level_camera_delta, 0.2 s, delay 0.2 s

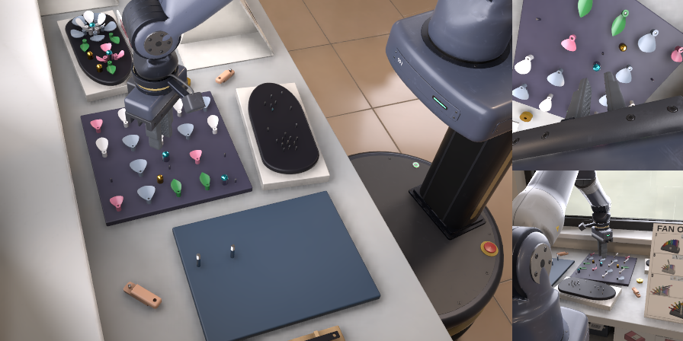R -109 745 679, 0 100 0, -44 0 -90, 22. Base. Camera 815, 5 77 63, 100 -7 0

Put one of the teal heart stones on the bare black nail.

R506514496 B500500500
